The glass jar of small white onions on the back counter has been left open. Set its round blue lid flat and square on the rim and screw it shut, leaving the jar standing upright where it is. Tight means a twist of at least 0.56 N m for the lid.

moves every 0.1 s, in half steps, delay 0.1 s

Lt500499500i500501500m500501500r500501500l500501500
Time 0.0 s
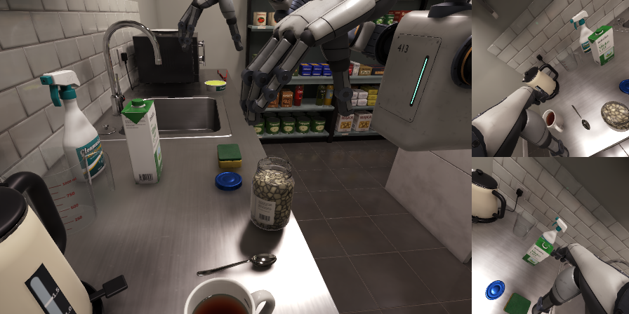C528 R488515410501600500401501487096t515488623i521606624m504606625r487607622l472604602e540495468 L521524329501600500599499512096t515512623i521394624m504394625r487393622l472396602e591515302

R504502503496500500500 L497504508500496500500t500496501i500505501m500505500r500505500l500503502
R508508507487502500500 L494510520500492500500i500506501
R517516516475502499500 L487520542500486500500t500494501i500506501m500505500r500505500
R526522523466502499500 L477530564500480500500t500496501i500501500m500501500r500504500l500504502
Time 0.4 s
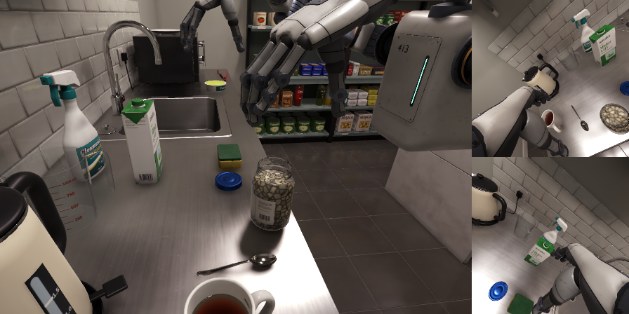C528 R489516410501600493401500488096t515488623i521606624m504606625r487607622l472604602e540497471 L520525332501600500599499516095t515509624i521400625m504398625r488398622l472398604e589515302

R535530527463504498500 L473536577500478500500t500489502i500504501m500502500
R544538532463504498500 L471540587500478500500t500499500i500501500m500501500
R549542534461504497500 L469544592500476500500t500493501i500504501m500503500e430496549
R550544536461502497500 L469542592500476500500t500487501i500507501m500504500e437478550
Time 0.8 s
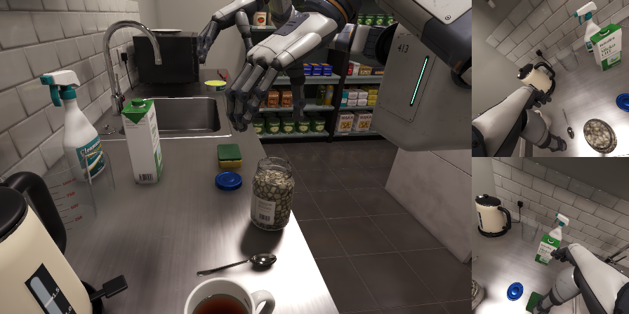C528 R498522416501594466400498491096t515488623i521606624m504606625r487607622l472604602e544507488 L514533350501600500595499532085t515502625i521403626m504400625r488401622l472402605e576517309

R552548535462502498500 L469542592500476500500t500502500i500499500m500501500e440470555
R549550534463504498500 L470542590501478502500t500507499i500497499e443466563
R547556533463504496500 L469548588501478502500m500499500e445472571
R543560530463502498500 L470552585501476502500e447486579
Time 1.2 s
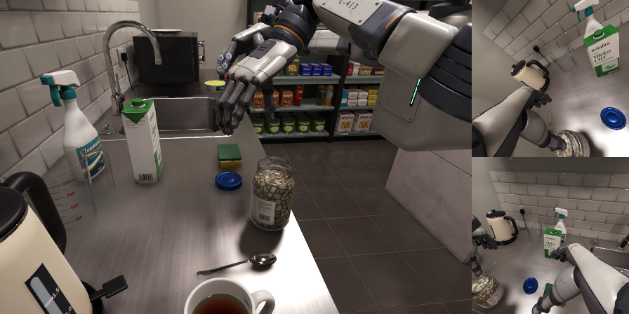C528 R509533422501580440400498495096t515488623i521606624m504606625r487607622l472604602e559519507 L507543370501600500588500548084t515502625i521403626m504402625r488401622l472402605e563511321

R539562526462502498500 L474560579501476502500e451504583
R535564523462504498500 L476570571500478500500e460522579
R530566521463504498500 L479578563502478499500e468536573
R525568519463504498500 L481584553503478501500
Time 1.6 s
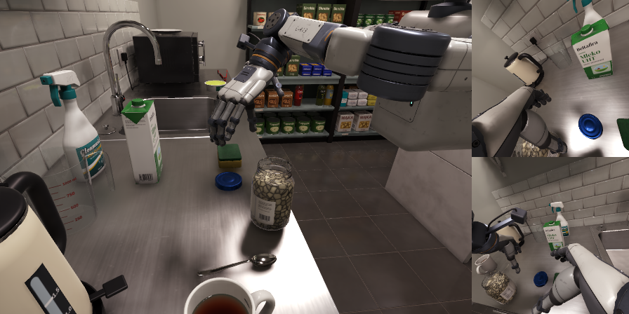C528 R517546427500560420400498499096t515488623i521606624m504606625r487607622l472604602e580521520 L501557386501600499578500563087t515504625i521403625m504402625r488401622l472402605e552511339

R519556516469502499500 L487572537501482502500
R512536507480500501500 L493546519500490500500
R507522501488500499500 L497526508500496500500
R505516497490500498500 L498520505501498502500
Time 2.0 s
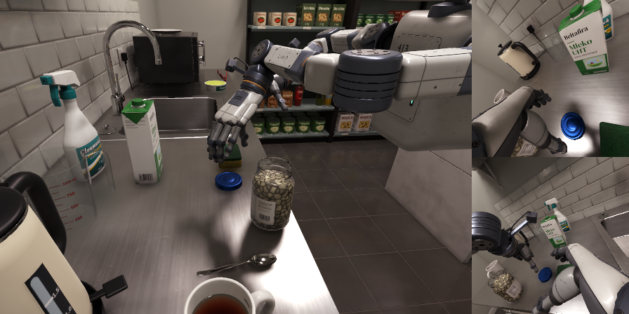C528 R521556430499544410400498500096t515488623i521606624m504606625r487607622l472604602e588520522 L499570393501600500570500571087t515504625i521403625m504402625r488401622l472402605e549519350

R504516500491500500500 L498520505501498502500
R504520505491502500500 L499520507500496500500
R504520505491502500500 L499520507
R504522505491502500500 L498520505500498500500
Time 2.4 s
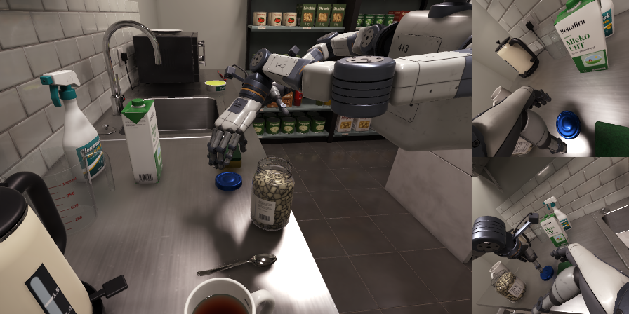C528 R522559430499538408400499500096t515488623i521606624m504606625r487607622l472604602e589524522 L498574395500600500569500573087t515504625i521403625m504402625r488401622l472402605e548522353

R504524505488502499500 L498522505500498500500
R504536505484502499500 L497526504
R504542505484502499500 L497526504
R503532501491502500500 L499516503
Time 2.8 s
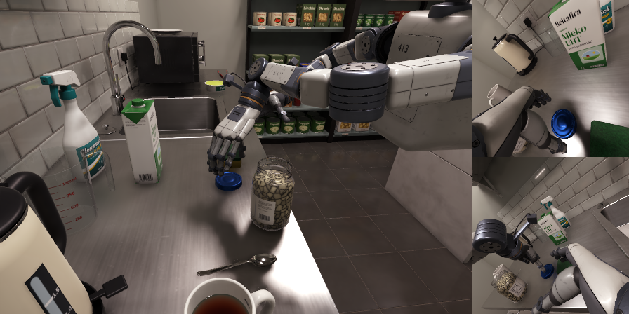C528 R523565430498528404400500502096t515488623i521606624m504606625r487607622l472604602e593533521 L498580396500600500568500573087t515504625i521403625m504402625r488401622l472402605e548525355

R502520499
hold
hold
L500500500
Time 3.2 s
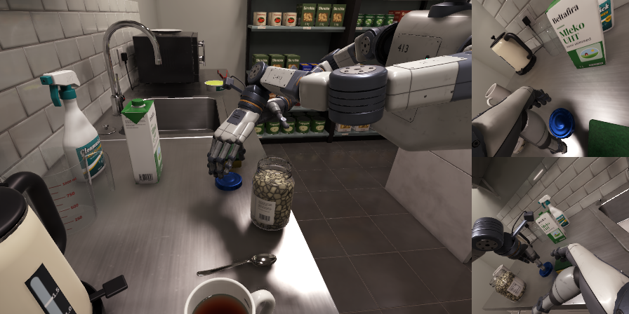C528 R523569431498526403400500502096t515488623i521606624m504606625r487607622l472604602e595538520 L498581396500600500568500573087t515504625i521403625m504402625r488401622l472402605e548526355

hold
L500506500
L498518501
L496532502e501510506
L496544502e502514508
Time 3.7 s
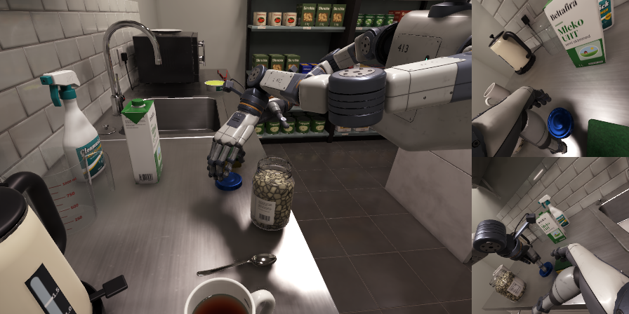C528 R523569431498526404400500502096t515488623i521606624m504606625r487607622l472604602e595538520 L498584396500600500568500573087t515504625i521403625m504402625r488401622l472402605e549527355

L498546501
L500534500
L500520500
L500510500
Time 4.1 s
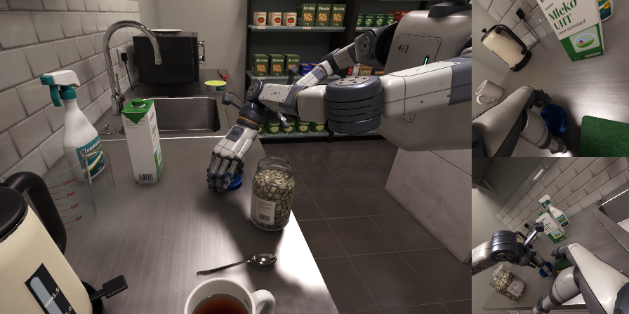C528 R523569431498526404400500502096t515488623i521606624m504606625r487607622l472604602e595538520 L497592396500600500568500573087t515504625i521403625m504402625r488401622l472402605e549530357

hold
hold
L500502500t500492500i500509500m500510501r500509500l501504502
L500498500t500489500i500512500m500513501r500512500l501506503
R500500500 Li500511500r500512500l501507503
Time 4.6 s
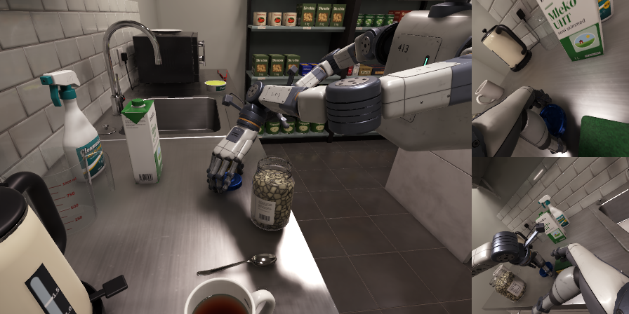C528 R523569431498526404400500502096t515488623i521606624m504606625r487607622l472604602e595538520 L497592396500600500568501573080t515501625i521408626m504405625r488406622l472403606e549531357

L503500501t500491500i500510500m500512500r500511500l500510502
Lt500502500i500499500m500500499r500506500l500509501
Lt500484500i500507500m500503499
Lt501465496i500515499m500507499
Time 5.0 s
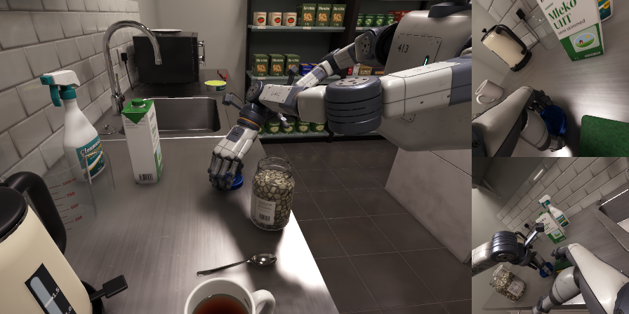C528 R523569431498526403400500502096t515488623i521606624m504606625r487607622l472604602e595538520 L497592396500600500568500573068t515497625i521414626m504413625r488418622l473416609e549530357

Lt503453489i499524496m500512498
L499498498t503456490m501513498r500507499
L500488496t503456489i499526496m501517498l500502500
L504472494500498500500t502457489i499527496m501517497
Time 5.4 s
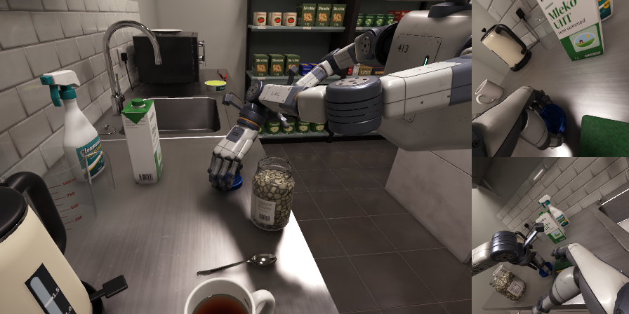C528 R523569431498526404400500502096t515488623i521606624m504606625r487607622l472604602e595538520 L497592396500600500568500573063t516491625i521414625m503412625r487418621l473416609e549530357

L509452487500492500500r501507499
R499500498 L514434482500484500500
R499502489 L515418480500474500500e495454489
R500504476 L516412477500468500500t500458490i499525496m501515498e496436491
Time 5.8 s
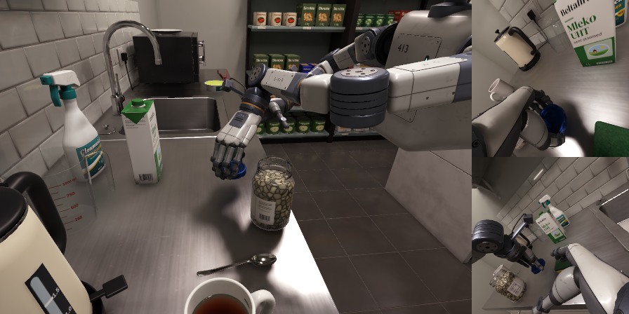C528 R523569430498526404400500502096t515488623i521606624m504606625r487607622l472604602e595538520 L500580393500600500561500579063t517492625i521415625m503413625r487419621l473418609e549526354

R499504456 L518408473500466500500t499459490i499524496
R498506436 L522410467500466500500e504410489
R497508419e482580453 L528422458499468498500t499461491i499523497m501514498r501506500e510402480
R498510408e488598433 L536432445499466498500i499522497e520414468
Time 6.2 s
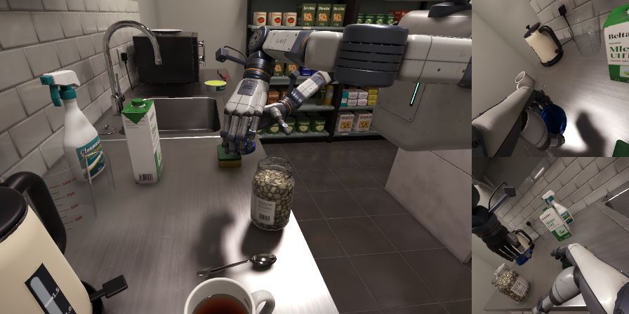C528 R522570419497526403400500503096t515488623i521606624m504606625r487607622l472604602e592546516 L504560386499600500540500592063t516492625i521416625m503414625r487419621l473418609e548511352

R499512401e496604413 L544454435502466499500t500462492i499521497m501513498e526430457
R497514402e504600396 L549474426502466499500e533438449
R498518403e512588386 L550494428499466498500t499463493e533452453
R497522406500500500500e518574380 L545508436499466498500e529464464
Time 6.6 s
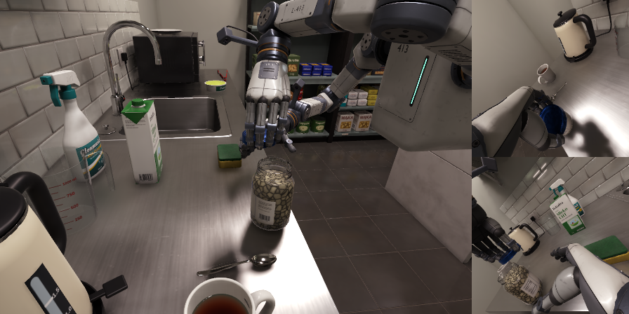C528 R522573398498526403400500502096t515488623i521606624m504606625r487607622l472604602e591568498 L514551372500600500515500599063t516492625i521416625m504414625r487419622l473418609e554495343

R497522419e521554390 L531510454500472500500t499464493i499520498e521472479
R498520435e520536408 L518508469500480500500e514478491
R499514456e515520438 L509504487499490498500m501512499e507484501
R500510471e511510462 L503502496t500463493e504488505
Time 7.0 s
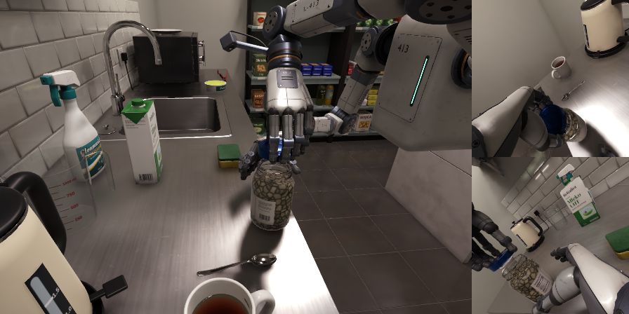C528 R522578381498526403400500502096t515488623i521606624m504606625r487607622l472604602e595580475 L520553363500600500496500600063t515493625i521416625m504414625r487419622l473418609e559488337

R498506487e505504482
Re502502495
R500500500 Lt500462492i499521497m501513498
hold
hold
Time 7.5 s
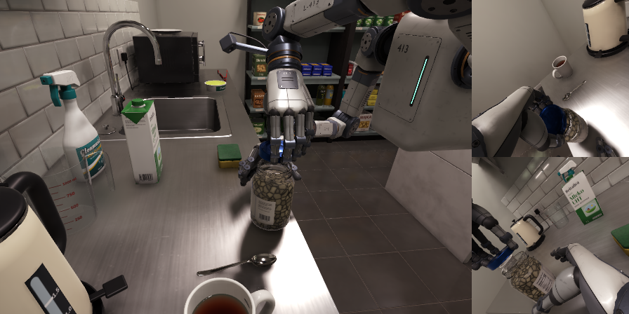C528 R522579379498526403400500502096t515488623i521606624m504606625r487607622l472604602e596581469 L520553363500600500496500600063t515492625i521416625m504413626r487419622l473418609e559487338

R497500488
R497500475
R495500456
R494500445
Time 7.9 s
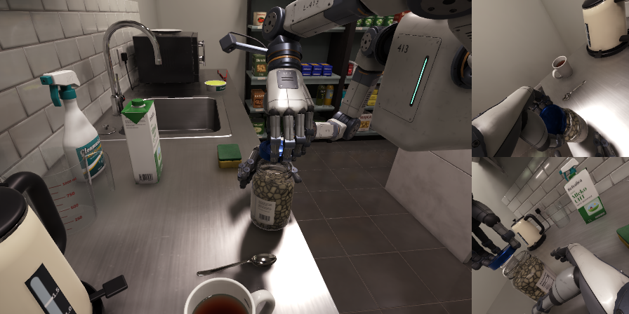C528 R521579375498526403400500502096t515488623i521606624m504606625r487607622l472604602e595582466 L520553363500600500496500600063t515492625i521416625m504413625r487419622l473418609e559487338

R496500444
R498500450
R500500462
R500500476
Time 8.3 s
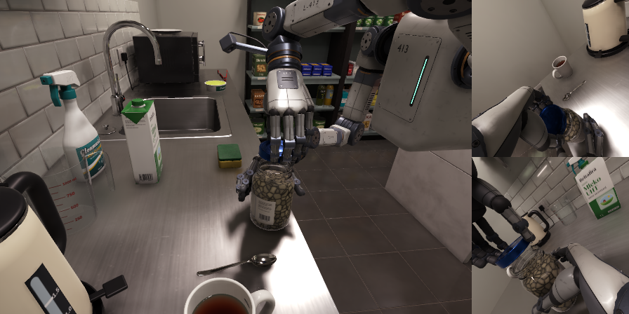C528 R521579363498526403400500502096t515488623i521606624m504606625r487607622l472604602e594582455 L520553363500600500496500600063t515492625i521416625m504413625r487419622l473418609e559487338

R498500487
hold
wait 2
Rt500511501i500489501m500488500r500488500l500491504
hold
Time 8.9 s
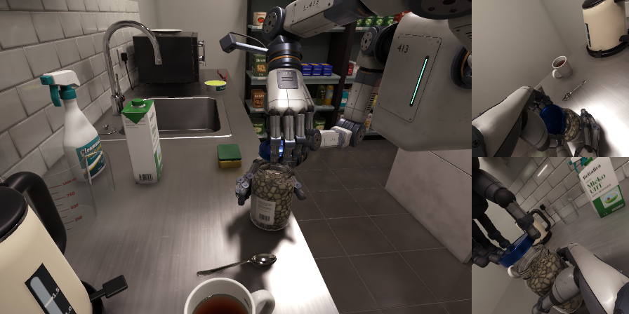C528 R520579361498526403400500502096t515488623i521605624m504606625r487606622l472604602e594582452 L520553363500600500496500600063t515492625i521416625m504413625r487419622l473418609e559487338

Rt500513501i500487500m500488500r500489500
Rt500498500i500489500m500488500r500489500l501493503
Rt500510501i500497501m500499500r500496500l501497502
Rt501529500i500491501m500497500
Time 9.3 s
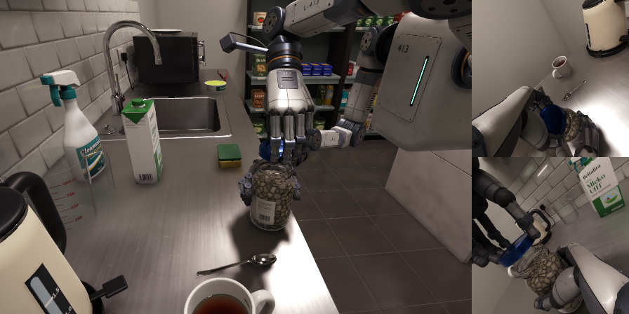C528 R520579361498526403400500503080t515496624i521590625m504591626r488591622l472593607e594582452 L520553363500600500496500600063t515492625i521416625m504413625r487419622l473418609e559487338

Rt502549495i499483501m500494500r500497500
Rt503547493i499478499m500490499r500494500
Rt503547491i499474498m500486498r500492500l500497501
R498500501m500485498
hold
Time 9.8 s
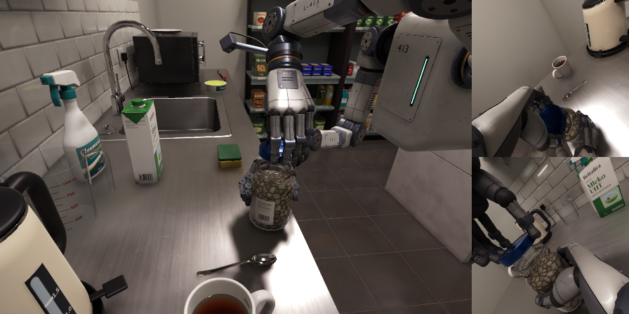C528 R521579361498526403400500502074t516503625i521591626m504592625r487592621l473591608e594582452 L520553363500600500496500600063t515492625i521416625m504413625r487419622l473418609e559487338

Rr501492500l500497501
hold
L497504499
L496514495
L493522495
L494524496
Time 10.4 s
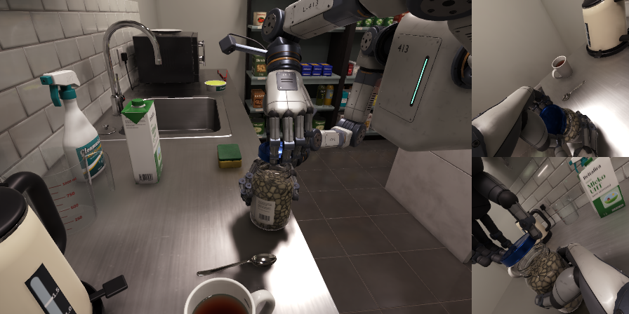C528 R521579361498526403400500502074t516503625i521591625m504592625r487592621l473590609e594582452 L520555362500600500496500600063t515492625i521416625m504413625r487419622l473418609e559487338

Rt501547492m501487499 L497520499500506500500
L498516501500518500500
L499512503500526500500
L501510502500532500500
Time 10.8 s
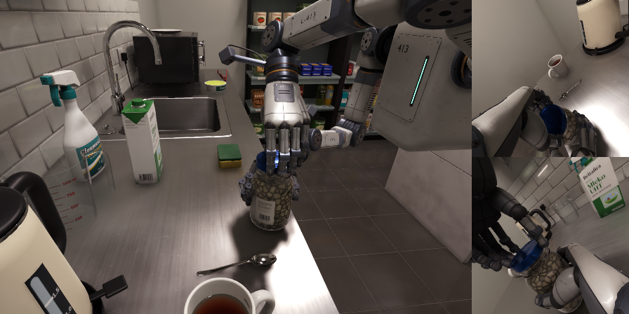C528 R521579361498526403400500502074t516503625i521591625m504592625r487592621l473590609e594582452 L519559362500600500502500600063t515492625i521416625m504413625r487419622l473418609e558489337

L499508503500536500500
L499506503500538500500e512492483
L499504503500528500500
L500504500500514500500
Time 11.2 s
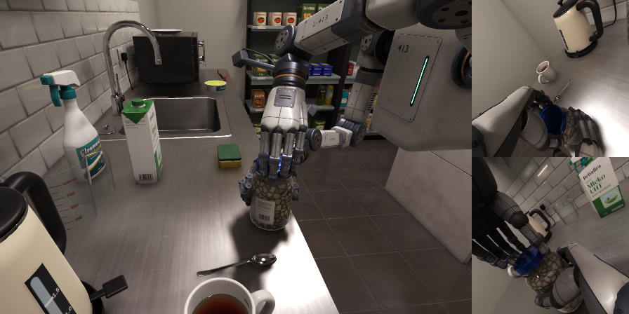C528 R521579361498526404400500503074t516503625i521591625m504592625r487592621l473590609e594582452 L519561362500600500528500596063t515493625i521416625m504414625r487419622l473418609e560489334

Lt499463493r501506499
Rt500547492l500499500
hold
L498504501500508500500
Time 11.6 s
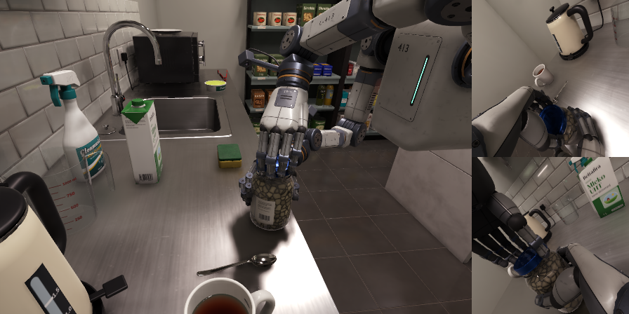C528 R521579361497526404400500503074t516503625i521591625m504592625r487592621l473591609e594582452 L519561363500600500534500594063t515493625i521416625m504414625r487419622l473418609e561488333

Rl501500500 L498504501500524500500
L501504502500542500500
L501504502500558500500
L501504502500566500500e537498456
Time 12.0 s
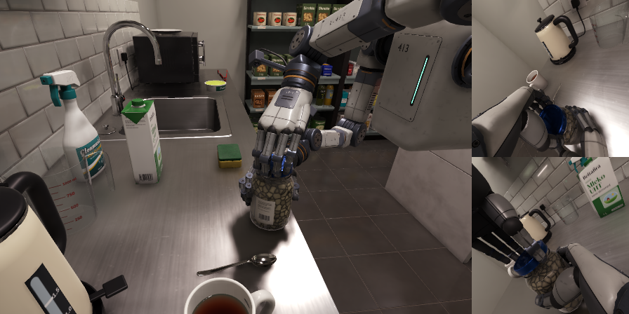C528 R521579361498526403400500503074t515503625i521591625m504592625r487592621l473591608e594582452 L520561363500600500555500584063t515493625i521416625m504414625r487419621l473418609e563488330

L501504502500568500500
L501504502500568500500
L501504502500568500500
L503504501500570500500e548514453
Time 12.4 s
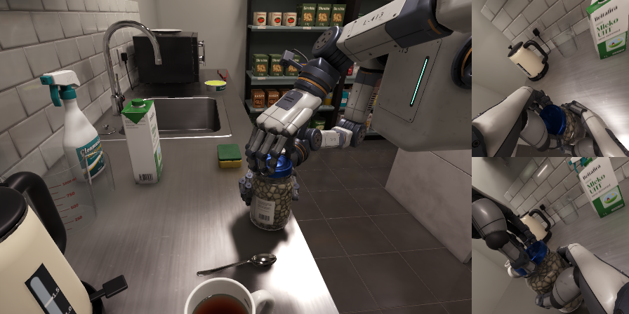C528 R521579361497526403400500503074t515503625i521591625m504592625r487592621l473591608e594582451 L520561364500600500589500546063t515493625i521416625m504414625r487419621l473418609e572489320

Ri500476499l500498501 L503504501500570500500
L503504501498570501500e546538453
L502504499498570501500
L504504498500568500500
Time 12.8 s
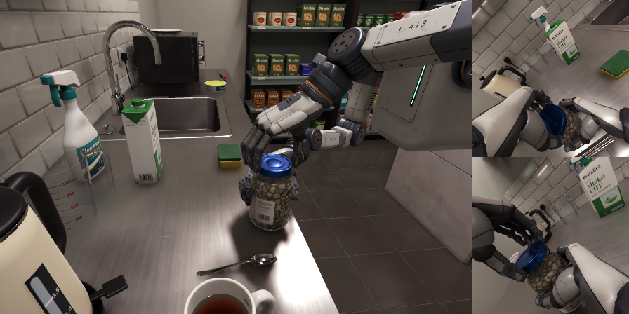C528 R521579361497526403400500503074t515503625i521591626m504592625r488592621l473591609e594582451 L521561364500600500600500496063t515493625i521416625m504414625r487419621l473418609e582494309

L504504498499568498500
L503504496499568498500
L501504497500566500500
L501504497500566500500e501528493
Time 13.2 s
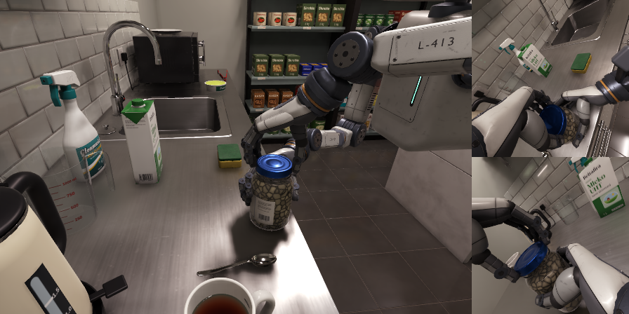C528 R521579361498526404400500503074t515503625i521591626m504592625r488592621l473591609e594582451 L522561364500600499585499448063t515493625i521416625m504414625r488419621l473418609e589498305

L503504496500568500500
L502504495502568499500
L500504496499568498500
L500504496499570498500
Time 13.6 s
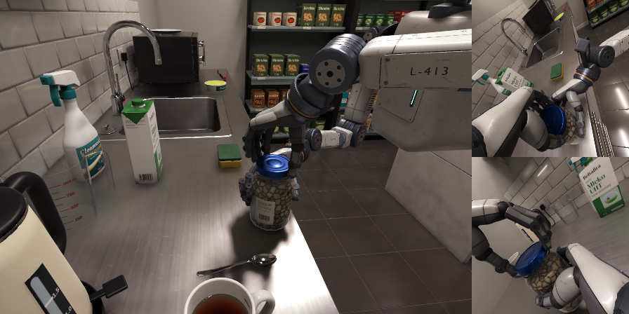C528 R521579361498526404400500503074t515503625i521591626m504592625r488592621l473591609e594582451 L522561363500600500550500413063t515493625i521416625m504414625r488419621l473418609e588504304

L500504496500570500500
L500504496500570500500
L500504496499570498500e452506530
L500504496499568498500
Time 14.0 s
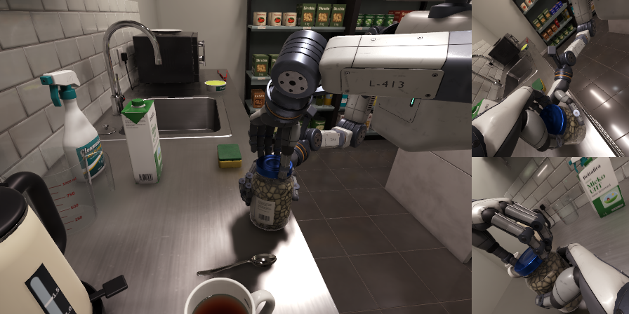C528 R521579361497526404400500503074t515503625i521591626m504592625r488592621l473591609e594582451 L523561362499600500500500400063t515493625i521416625m504414625r488419621l473418609e579507308

L498504496499568498500
L498504496499570498500e449500547
L498504496497570499500
L499504498497568499500
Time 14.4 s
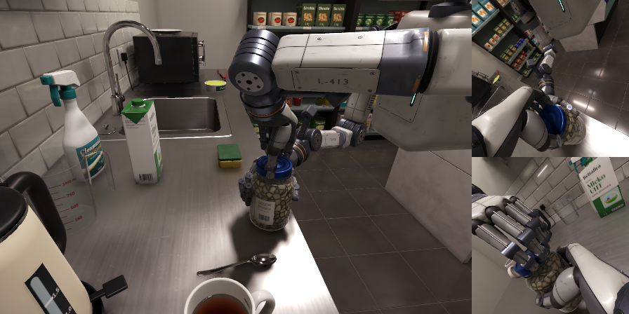C528 R521579361497526403400500503074t515503625i521591626m504592625r488592621l473591609e594582451 L522561361500600501451500413063t515493625i521416625m504414625r488419621l473418609e568508316

L499504498499568498500e458496551
L498504496499570498500
L497504499497570499500
L497504499498570501500
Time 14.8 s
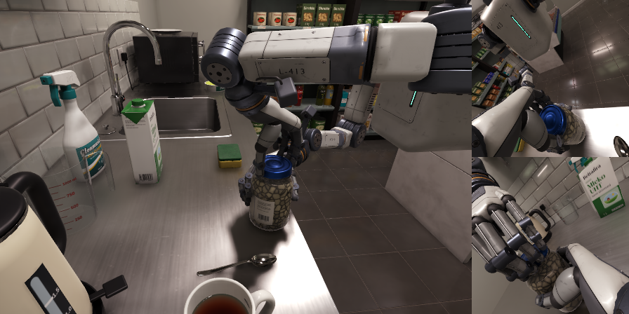C528 R520579361497526403400500503074t515503625i521591626m504592625r488592621l473591609e594582451 L522561361500600501414500448063t515493625i521416625m504414625r488419621l473418609e560507326

L497504499498570501500t501462493i499519498m501511499e478492542
L497504499497566499500
L498504501497562499500
L499504498498556501500t497463493e492488521
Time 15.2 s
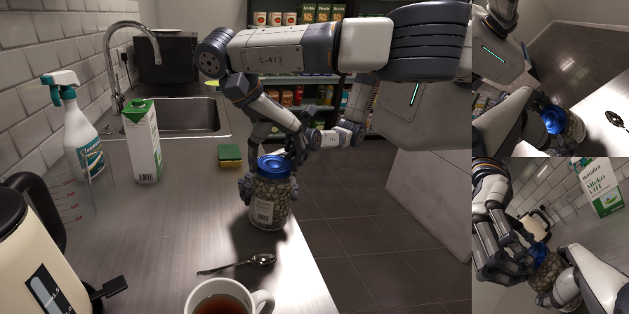C528 R520579361497526404400500503074t515503625i521591625m504592625r488592621l473591609e594582451 L521561361500600501400500495063t519493625i520416625m504415625r487421621l473418609e554506335

L499504498500548500500t493463493r501505499
L499504498499540498500e496488515
L499504498497532499500t489464493i501519498r502503500
L499504498498526501500t487465493
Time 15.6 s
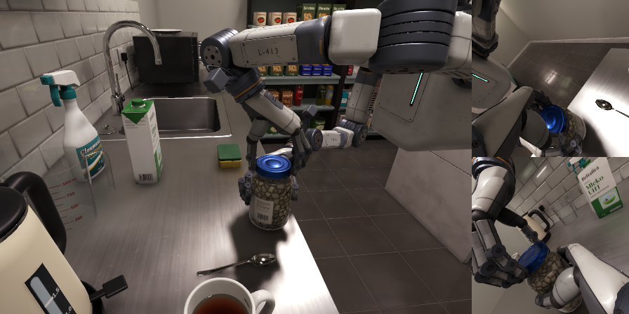C528 R520579361496526404400500504074t516503625i521591625m504592625r488592621l473591609e595582451 L521562361500600501403500526061t523491625i519416625m503415625r487421621l473418609e553504339

hold
Rt500546492r500491501l499499500 Lt484466493r502504499
hold
Lt483465492i502520498
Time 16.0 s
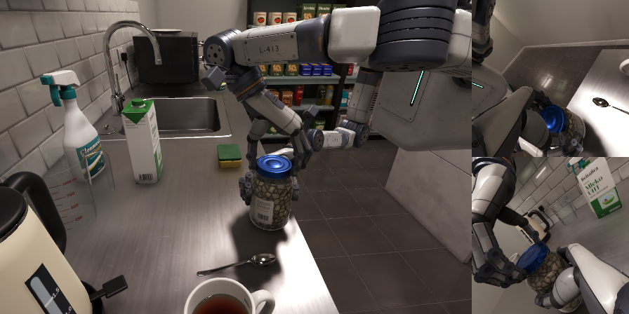C528 R520579361495526404400500505074t516503625i521591625m504592625r487592621l473590609e596582450 L521562361500600500405500532061t523491625i519416625m503415625r487421621l473418609e553503340

Rt499526498i500486500m500492500r501495500 L499502498500500500500t490480498i501511500m501506500r501502500
Rt500503500i500499500m500499500r501500500l500501500 L500502500500488500500t499498500i500501500m500501500r500501500
Rt500498500i500502500m500502500r500502500l500503499 L502500499500482500500t501502500i499498500m500498500r500498500l500498500
Rt500497500i500504500m500504500r500505500l500504499 L500500500t501504500i499496500m500496500r500496500l500496500
